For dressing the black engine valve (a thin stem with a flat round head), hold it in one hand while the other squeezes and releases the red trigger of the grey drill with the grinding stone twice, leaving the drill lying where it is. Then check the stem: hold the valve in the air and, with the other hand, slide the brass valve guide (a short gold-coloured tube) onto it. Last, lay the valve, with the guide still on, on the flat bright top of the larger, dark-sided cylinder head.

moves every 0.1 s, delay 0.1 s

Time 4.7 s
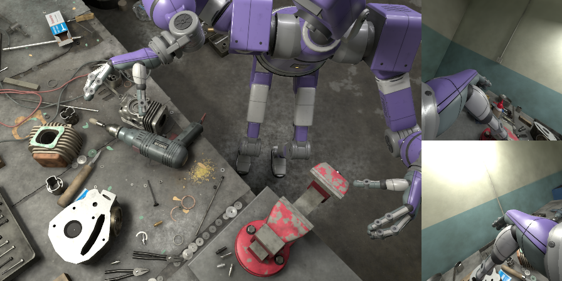C564 R449660347475547415404475515096t515488623i521606624m504606625r487607622e457655453 L587687303406533489500532595096t515512623i521394624m504394625r487393622e650741371

hold
Rm500498500
Ri498500500m500481499r500489501
Ri496500500m500456485r500458494
Ri495500500m502444462r502436467
Rm502458456r503448447
Ri498500500m502481468r502476456
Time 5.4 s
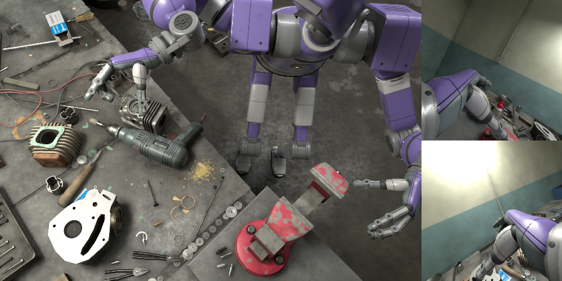C564 R449660347475547415404475515076t515488623i517605624m505553600r488551604e457655453 L587687303406534489500532595096t515512623i521394624m504394625r487393622e650741371

Rr501496478
Rm500499493r500499493
Rm500500495r500500495
Rr500501496 Lm500502500
Li498500500m500519499r500511501
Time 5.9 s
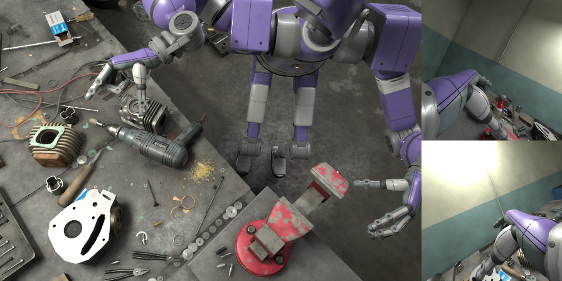C564 R449660347475547415404475515072t515488623i516605624m506544575r490539567e457655453 L587687303406533489500532595096t515512623i521394624m504394625r487393622e650741371

Li496500500m500544485r500542494
Li495500500m502556462r502564467
Lm502542456r503552448
Li498500500m502519468r503525455
Lr501503475
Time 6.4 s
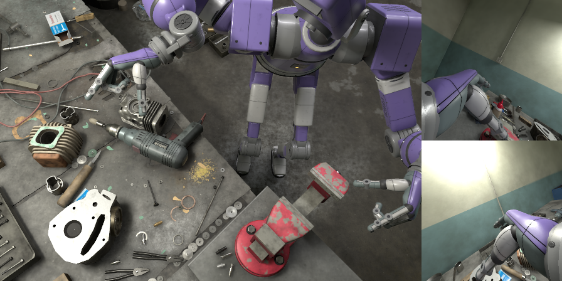C564 R449660347475547415404475515072t515488623i516605624m506544574r490540566e457655453 L587687303406533489500532595072t515512623i516396624m506455586r490460582e650741371

Lm500501494r500500492
Lm500500495r500499496
Lr500500498
R501503499500499498500
R502506496500498495500
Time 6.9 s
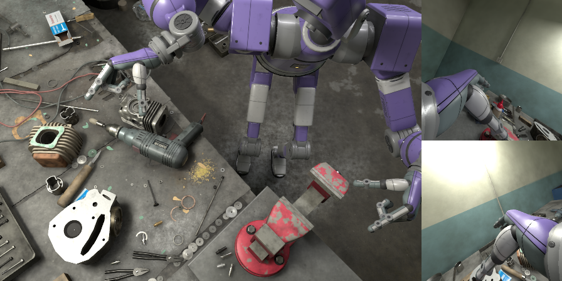C564 R449661347475547415404475515072t515488623i516605624m506544574r490540566e457655453 L587687303406533489500532595072t515512623i516395624m506457574r490460566e650741371

R504510494499497492500e499501498
R506514492499496488500e499501498
R509517490499495484500e498502498
R512520488498494481500e497504497
R515522487498493477500e497504497
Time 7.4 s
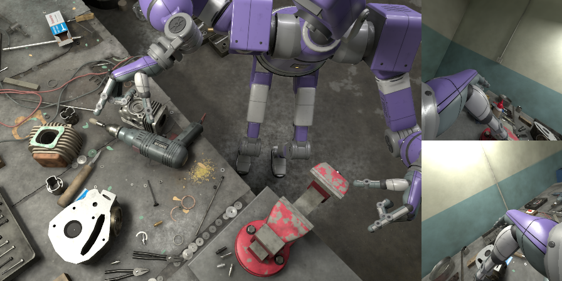C564 R453668343491550414400496508072t515488623i516605624m506544574r490540566e456656452 L587687303406533489500532595072t515512623i516395624m506457574r490460566e650741371

R519521486497493474500e496505497
R523520485496493470500e496505496
R527518484495493466500e495506495
R529514484494494463500e495507495
R532509483493496458500e494508494
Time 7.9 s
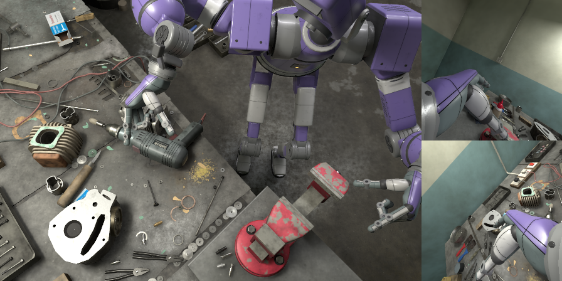C564 R467678335527539412413549495072t515488623i516605624m506544574r490540566e454658449 L587686303406534489500532595072t515512623i516395624m506457574r490460566e650740371

R533501483492497456500e494509494
R534491483491497453500e494509493
R535480483489497449500e493512492
R531470484489498447500e492515490
R525463484489499444500e492515488
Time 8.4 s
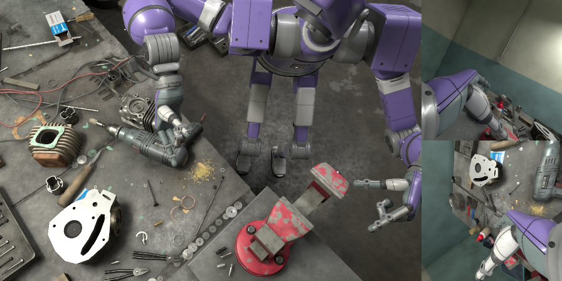C564 R485672327546492412480596481072t515488623i516605624m506544574r490540566e451663445 L587687303406534489500532595072t515512623i516395624m506457574r490460566e650741371

R515458484491501442500e491517487
R503456485493502442500e492516486
R492458484494503441500e492516485
R481463483496505439500e493515483
R472472482499506439500
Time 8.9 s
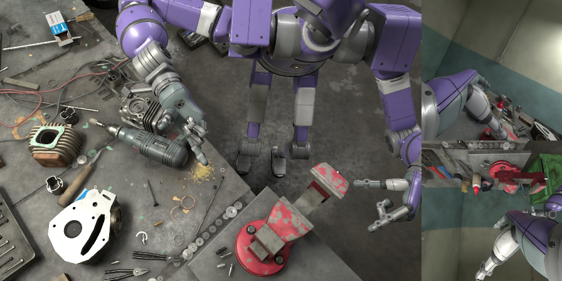C564 R487648319506450414573561470072t515488623i516605624m506544574r490540566e447671438 L587686303406533489500532595072t515512623i516395624m506457574r490460566e650741371

R464482481502507439500
R459494480504508439500e495513480
R460508479507509441500e495513481
R463520479510509443500e496511480
R469532480512509446500e497509481
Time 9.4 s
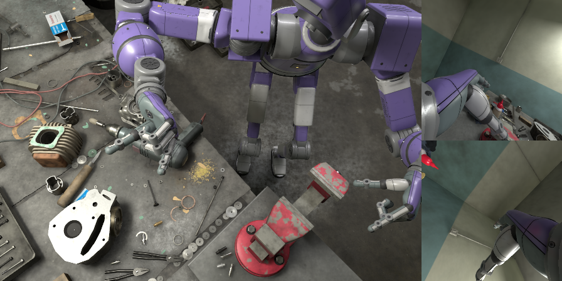C564 R465646308452486414585468458072t515488623i516605624m506544574r490540566e445678429 L587687303406534489500532595072t515512623i516395624m506457574r490460566e650740371

R477541482515509447500e498508480
R490545485517508450500
R499548488518509451500
R498552493520514450500
R491555500521520450500
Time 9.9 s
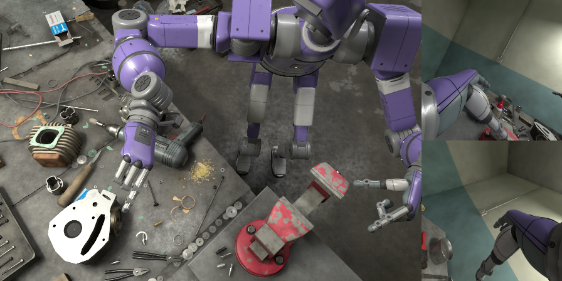C564 R458672300460559430523433430072t515488623i516605624m506544574r490540566e444682418 L587687303406534489500532595072t515512623i516395624m506457574r490460566e650741371

R488554507520524454500e501501486 Le500499500
R491551513520526458500e501499488
R495545517520526463500e500500488
R498541519519525469500e500501489
R498534521518525474500e501501490
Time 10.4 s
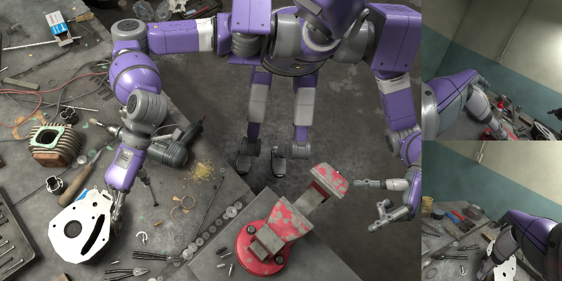C564 R455700307501596471448476418072t515488623i516605624m506544574r490540566e445683410 L587687303406534489500532595072t515512623i516395624m506457574r490460566e650740371

R498528521516524479500e500500492
R498524521515523482500e500499492
R498519519514520486500e500499494
R499515516512517489500e500499494
R500511514510514492500
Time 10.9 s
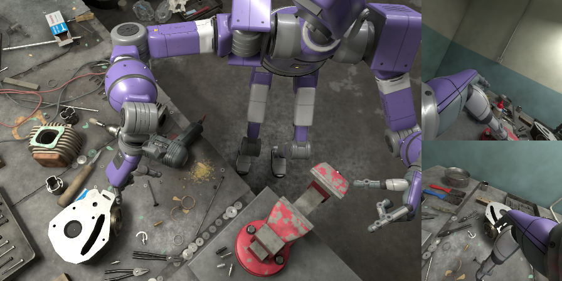C564 R455713318527596493418519446072t515488623i516605624m506544574r490540566e445683406 L587687303406533489500532595072t515512623i516395624m506457574r490460566e650741371

R500507511507510494500
R501505507505507496500
R500503504503504498500
hold
hold
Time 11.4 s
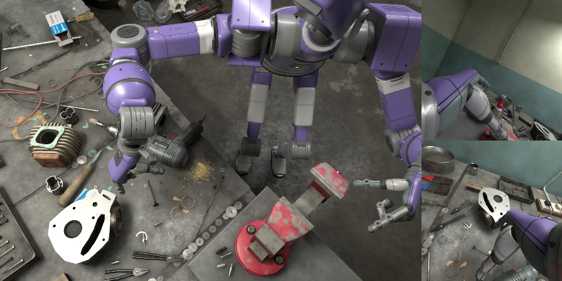C564 R456716323534594498413531461072t515488623i516606624m506544574r490540566e445683405 L587687303406533489500532595072t515512623i516395624m506457574r490460566e650740371

R500500500
R501504501500500501500t500506501i500495501
R501508502500500502500t500511501i500489501
R500509502500500503500t500511501i500489501
R500509502501500503500t500511500i499487496
R501512503501500504500t500511494i499487487
